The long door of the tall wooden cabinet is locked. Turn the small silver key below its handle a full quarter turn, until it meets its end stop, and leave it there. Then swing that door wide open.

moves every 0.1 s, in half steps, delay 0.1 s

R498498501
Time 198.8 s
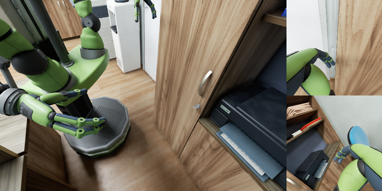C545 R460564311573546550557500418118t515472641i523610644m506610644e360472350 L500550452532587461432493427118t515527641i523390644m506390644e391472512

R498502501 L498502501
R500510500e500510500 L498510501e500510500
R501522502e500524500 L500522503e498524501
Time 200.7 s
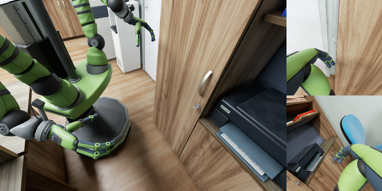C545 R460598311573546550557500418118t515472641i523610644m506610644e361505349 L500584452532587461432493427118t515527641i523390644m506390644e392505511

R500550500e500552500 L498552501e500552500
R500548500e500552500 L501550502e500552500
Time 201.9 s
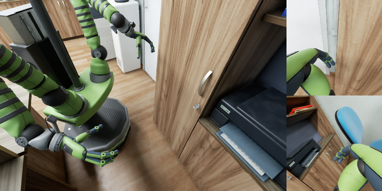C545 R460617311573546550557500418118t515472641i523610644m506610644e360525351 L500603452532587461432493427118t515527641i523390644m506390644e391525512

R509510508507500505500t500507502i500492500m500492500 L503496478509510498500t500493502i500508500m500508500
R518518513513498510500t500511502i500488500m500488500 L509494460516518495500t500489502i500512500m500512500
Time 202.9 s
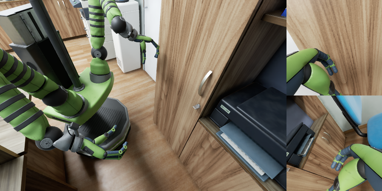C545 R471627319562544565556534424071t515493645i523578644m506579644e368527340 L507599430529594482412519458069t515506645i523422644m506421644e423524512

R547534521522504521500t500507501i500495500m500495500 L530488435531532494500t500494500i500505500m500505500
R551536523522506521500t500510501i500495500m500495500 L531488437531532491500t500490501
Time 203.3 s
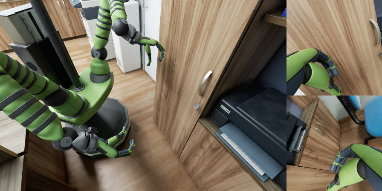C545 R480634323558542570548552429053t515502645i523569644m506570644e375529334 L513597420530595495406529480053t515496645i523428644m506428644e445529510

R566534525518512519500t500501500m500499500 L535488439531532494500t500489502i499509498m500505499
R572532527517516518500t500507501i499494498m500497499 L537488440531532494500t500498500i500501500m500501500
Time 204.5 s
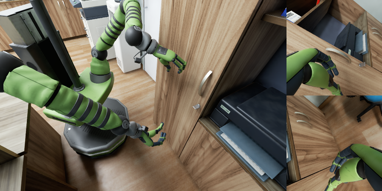C545 R521645338571534562517577438038t515514646i523567643m506567644e406542321 L535591390548584525420530552047t515490646i523429644m506429644e474544486

R551492529511514494500 L523492461521522494500
R563486534514516492500 L531492455523526494500
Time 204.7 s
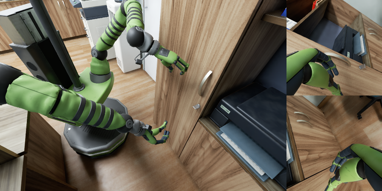C545 R525645340573532560515579440038t515514646i523567643m506567644e407546315 L537590387550582527423528558047t515490646i523429644m506429644e475545483

R572484542518518488500 L534490447528530493500
R574478548520516487500 L536490443531532494500e524532453
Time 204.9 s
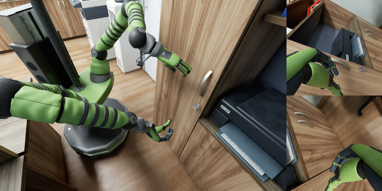C545 R530644342576529558514580442038t515514646i523567643m506567644e408552309 L539590384553580529427525564047t515490646i523429644m506429644e477546480

R571478551522516485500 L536490443532534492500e523534451
R567474552523516484500 L535488444529534492500
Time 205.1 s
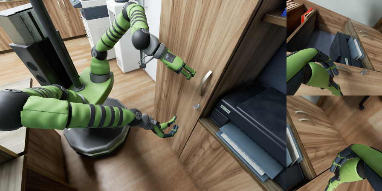C545 R538642347581521555514584447038t515514646i523567643m506567644e412559304 L544589377558575531436518575047t515490646i523429644m506429644e479549475

R562474553523516484500 L533488445529532492500
R558474551523514484500 L530490448528530493500
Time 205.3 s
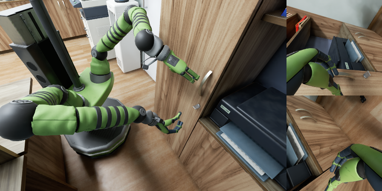C545 R543640350583515553515586451038t515514646i523567643m506567644e415565301 L547588373562572532443513581047t515490646i523429644m506429644e481552471

R548478544520510487500e542574479 L526492456525526493500
R536484535515508490500e534560485 L521492468519520495500
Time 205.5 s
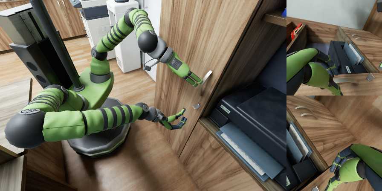C545 R549637355586508550517589457038t515514646i523567643m506567644e419572299 L550587368566568532451507587047t515490646i523429644m506429644e482554467

R520488522 L511494481510512497500
R509492511505504496500 L504496492
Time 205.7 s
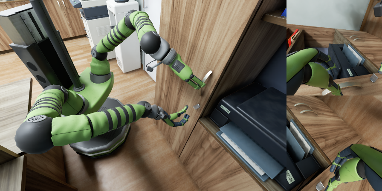C545 R553635358588501547519590462038t515514646i523567643m506567644e423578297 L553586364570564532458501591047t515490646i523429644m506429644e482556463

L500498500502502499500
hold
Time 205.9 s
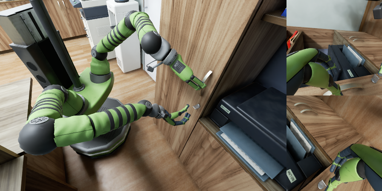C545 R554635359588500547520591463038t515514646i523567643m506567644e424580297 L553586364571563532459500591047t515490646i523429644m506429644e482556462

hold
hold
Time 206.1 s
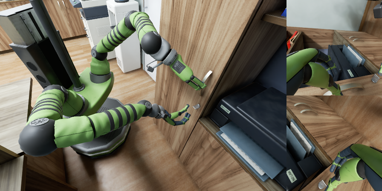C545 R554635359589500546520591463038t515514646i523567643m506567644e424581297 L553586364571563532459499591047t515490646i523429644m506429644e482556462

hold
hold
R498498504 L498496504
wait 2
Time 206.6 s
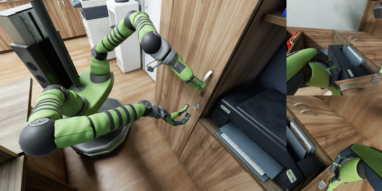C545 R554635359589500546520591463038t515514646i523567643m506567644e424581296 L553586364571563532459500591047t515490646i523429644m506429644e482556462

L498498504
R500498503
hold
R501498504t500503500i500498500m500497500
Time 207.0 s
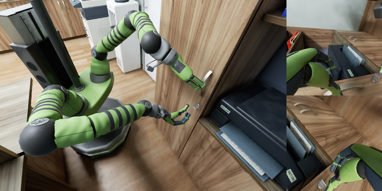C545 R554635359589500547520591463038t515514646i523567643m506567644e424581297 L553586364571563532459500591047t515490646i523429644m506429644e482556462

R508498507498498501500t500509500i500492500m500491500
R519498511t500512500i500489500m500488500
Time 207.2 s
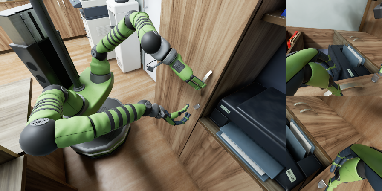C545 R554635360589500547520591463036t515516647i523566643m506566644e424581297 L553586364571563532459500591047t515490646i523429644m506429644e482556462

R534498517t500512499i500489500m500488500
R543500522t500501500i500496500m500499500
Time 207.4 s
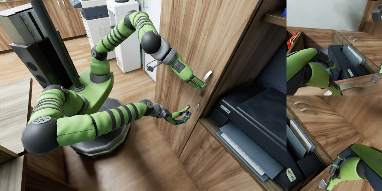C545 R556635361588500547520591463020t515524647i523559644m506558644e425580298 L553586364571563532459500591047t515490646i523429644m506429644e482556462

R547500524t500510500i499495499m500497499
R543498522t499503500i500498500m500497500
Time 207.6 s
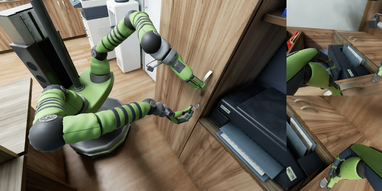C545 R560635362588500547520591463014t515527646i523556643m506556644e429581299 L553586364571563532459500591047t515490646i523429644m506429644e482556462

R532496518i500496500
R520500512t500501500i501501500m500501500
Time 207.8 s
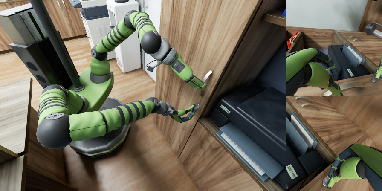C545 R564635364588500547520591463009t515529646i523554643m506553644e432581302 L553586364571563532459500591047t515490646i523429644m506429644e482556462

Rt500513499i499495497m500499498
R505502506496500498500t501524498i498490495m500496497
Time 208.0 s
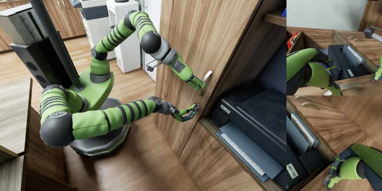C545 R565635365588500547520591463011t515528646i523554643m506553643e434582303 L553586364571563532459500591047t515490646i523429644m506429644e482556462

R502502503480500491500t501530497i498487495m500493497
R501504502461500480500t501529496i498487494
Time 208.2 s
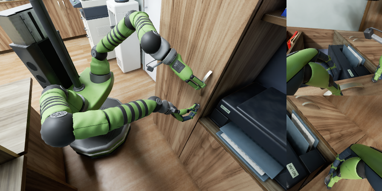C545 R565634365588500547520590462006t516531647i522553642m506550641e434582303 L553585364571563532459500591047t515490646i523429644m506429644e482556462

R503506500441500471500t501526496
R503508500429500462500t500523496i497487494m500499499e524544498
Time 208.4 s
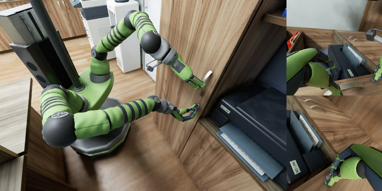C545 R565634365588501548526583450003t516533647i523553643m506548641e435582303 L553586364571563532459500591047t515490646i523429644m506429644e482556462

R504506499420500457500t500521497i498488495e530548502
R504506499415500455500t500520498i498489496m500501500
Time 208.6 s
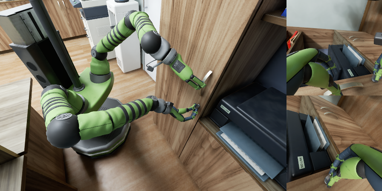C545 R565635365588501547535567434003t516532647i522553642m506548640e437585304 L553586364571563532459500591047t515490646i523429644m506429644e482556462

R504506499414500453500t500519498i499490496
R505504496414500453500m500501501
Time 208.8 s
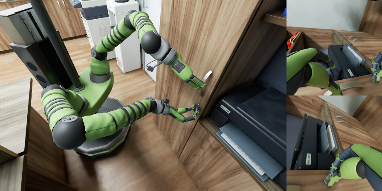C545 R565635365588502547542542420004t516532647i522553643m506548640e439588304 L553586364571563532459500591047t515490646i523429644m506429644e482556462

R505504496413498452500
R505502496411500453500
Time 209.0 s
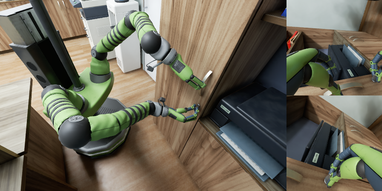C545 R565635365588501547546514413004t516532647i523553643m506549641e442591305 L553586364571563532459500591047t515490646i523429644m506429644e482556462

R505500496411500453500
R506498495414500453500
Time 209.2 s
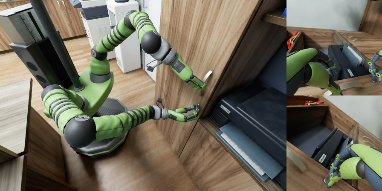C545 R565636365588501547546484413004t516532647i523553643m506549641e444593307 L553586364571563532459500591047t515490646i523429644m506429644e482556462

R506498495418498455500
R505496496422498457500t499518498i498491497
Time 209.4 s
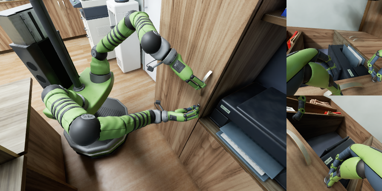C545 R566636365589501546544463418004t516532647i523553643m506549641e447594309 L553586364571563532459500591047t515490646i523429644m506429644e482556462

R506494498429500462500
R504494499439500469500t497520497i498489495
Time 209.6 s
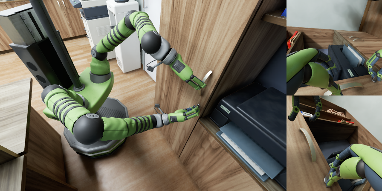C545 R566636364588501547536435433006t518532647i522555643m506549641e449595311 L553586364571563532459500591047t515490646i523429644m506429644e482556462

R504494499461500480500t496522497i499487494m500499499
R504494502481498489500t494524497i499485494m500498499
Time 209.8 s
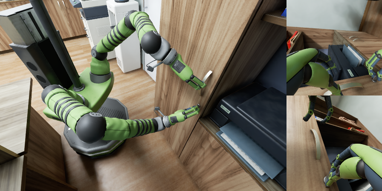C545 R566636364589501546529421445007t520531647i521555643m506549641e451596313 L553586364571563532459500591047t515490646i523429644m506429644e482556462

Rt493525496
Rt492526496
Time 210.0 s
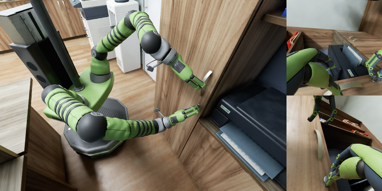C545 R566636364589500546527419448005t521532647i521556643m506548641e451596313 L553586364571563532459500591047t515490646i523429644m506429644e482556462

R504492502i499484493
R501492502t495518498i499489496 L501500502t500497500i500503500m500504500
R495492497t498505500i500497499 L508508504500498500500t500495500i500505500m500505500
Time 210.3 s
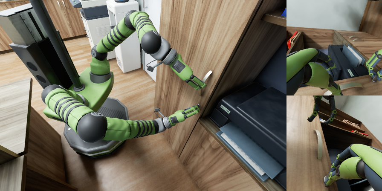C545 R566636364589500546527419448005t521532647i521556644m506547640e451596313 L553586364571563532459500591047t515490646i523429644m506429644e482556462

R484492490t500499500i500501500m500501500 L519518508499494498500m500505500
R468492479500500503500t500498500i501502500m500502500 L534532514499490498500t500495500i500505500m500505500
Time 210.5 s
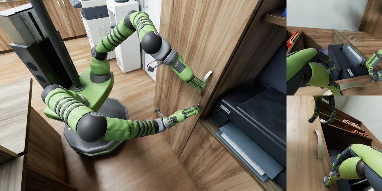C545 R566636364589500546527419448006t521531647i521556644m506547640e451596313 L554586364571563532459500591039t515486646i523432644m506433644e482556462

R455492469503502508500t499499500i500502500m500503500 L545540518499490498500t500495500i500505500m500505500
R451494457508504517500t499498500i500502500m500503500 L546544519498492501500t500495500i500505500m500505500
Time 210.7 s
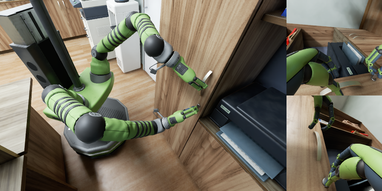C545 R563635362589501546528419448009t522529647i521558644m506548640e450595312 L557589366570563534456500590034t515484646i523435644m506435644e483557462

R454496452513506523500t498493500i500506500m500509501 L542540518500494500500t500495500i500505500m500505500e522528503
R460492450518508529500t497486500i501511500m500515502 L530528515t500495500i500505500m500505500
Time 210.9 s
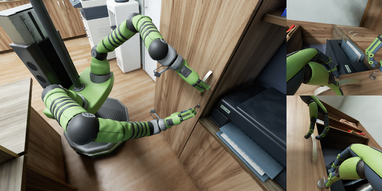C545 R559635358589504545531422446011t521529647i521559644m506550640e446591309 L561594367569563536454500589027t515480647i523438644m506438644e485559462

R468492447520510535500t496488500i501508500m500514503 L520518512t500495500i500505500m500505500
R480490447521512537500t496492499i501504500m500510502 Lt500495500i500505500m500505500
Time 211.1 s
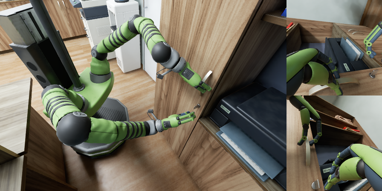C545 R555635353590510543536428440028t519520647i522566644m506560642e441587307 L564596368569563537453500588021t515477647i524441644m506442644e487561462

R490488446521512537500i501500500 Lt500500499i500505500m500505500
R502488448521512537500t498498499 Lt500501500i499500500m500505500
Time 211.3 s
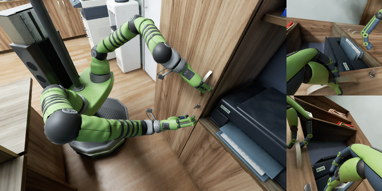C545 R554635348590518540542437435037t517516647i522568644m506566643e436581305 L565597369569563537453500588017t515476647i524443644m506445644e487562462

R506488444521512537500 Lm500505500
R509488447521512537500 Lm500505500
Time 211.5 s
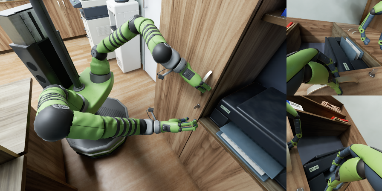C545 R554635342589525539546447429038t516515646i523568644m506567643e432575305 L565597369569563537453500588016t515476647i523443644m506448644e487562462

R510486446521512537500 Lm500506500
R510486446521512537500 Lm500506500
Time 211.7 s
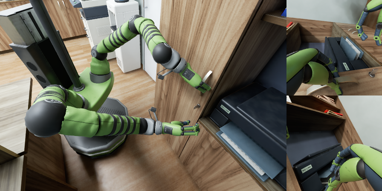C545 R555634339587531538548454425038t515515646i523568644m506567643e429570306 L565597369569563537453500588016t515477647i523443644m506450644e487562462

R509486444521512537500 Lt500493500i500505498m500501498
R509488444521512537500
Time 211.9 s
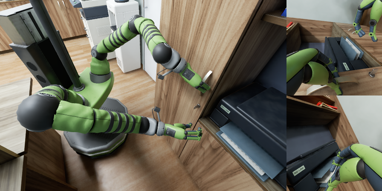C545 R556634332584539537550468420038t515515646i523568644m506567643e426565308 L565597369569563537453500588014t515477647i523443644m506455644e487562462

R510486446520510535500 Lt500492500i500505499m500499499
R510488446520510535500 Lt500493500i499505499
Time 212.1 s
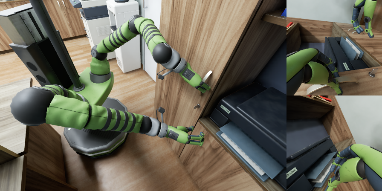C545 R557633327581546537550479416038t515515646i523568644m506567643e424561310 L565597369569563537453500588012t515475647i523444643m506453642e487562462

R508488453518510532500 Lt500493500
R506490462513508526500 Lt500492500i499506498m500501500
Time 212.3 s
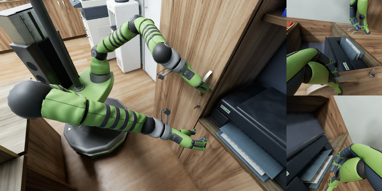C545 R558633323576552538550490414038t515515646i523568644m506567643e423558312 L565597369569563537453500588011t516475647i523445644m506454643e487562463

R506490475509506518500 Lt500491500
R503494488 Lt500490500
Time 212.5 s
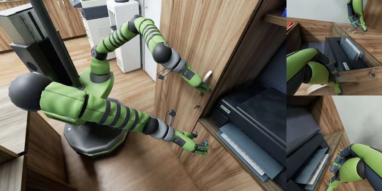C545 R558632320574555538549496413038t515515646i523568644m506567643e423554316 L565597369569563537453500588010t516474647i523445644m506454643e487562463

Lt500489499i499507497m500501499
hold
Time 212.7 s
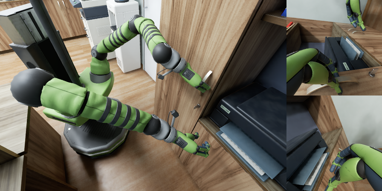C545 R559632318572558539548500412038t515515646i523568644m506567643e424553318 L565597369569563537453500588009t516473647i523445644m506454643e487562463

Lt500488500i499508497m500502499
Lt500486499i499510496m500503499
L497498500t500485499
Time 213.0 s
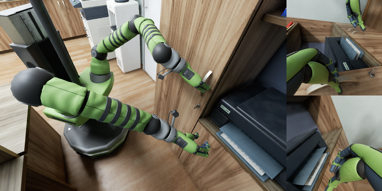C545 R559632318572558539547500412038t515515646i523568644m506567643e424553319 L565597369569563537453500588007t516472647i523445644m506456642e487562463

L486498496498504501500t499485499i498511496
L471498490498510501500t499483499i498512496m500502500
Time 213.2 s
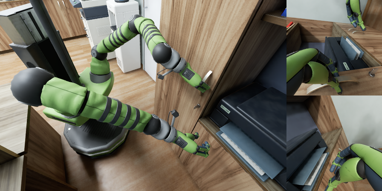C545 R559632318572558539547500412038t515515646i523568644m506567643e424552319 L565597369569563537452501588006t516472647i523445644m506458641e487562463

L440498479500518503500t500483499i498513495
R497496500 L408498471501526502500t501484498i498516493
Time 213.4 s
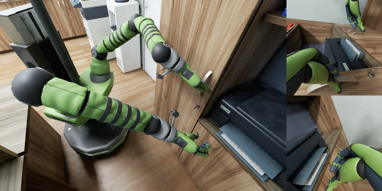C545 R559632318572558539547500412038t515515646i523568644m506567643e424553319 L564597369570563535455501589004t515469647i522444645m506458641e487561464

L377498465501532502500e484472528
R497496500 L371498470501534502500t501482498i498517493m500502499e485472535
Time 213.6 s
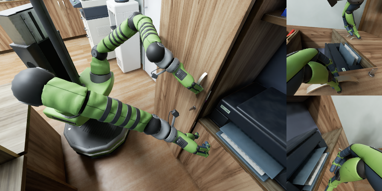C545 R559632318572558539547500412038t515515646i523568644m506567643e424552319 L555597366572563529462501593003t515469647i522445644m506458641e486559466

L370498478500536503500e486474537
R501498502 L367498483501536504500t500480498i498518493m500502499e483470539
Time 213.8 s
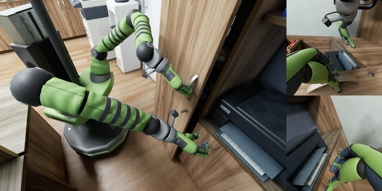C545 R558632318572558538547500412038t515515646i523568644m506567643e423552319 L544597362575563522472501596003t516469647i523445644m506459641e484556469

L366498492501538504500t500479498i497518492e481470543
L364498499501536504500t500479497i497519491m500503498e479470545
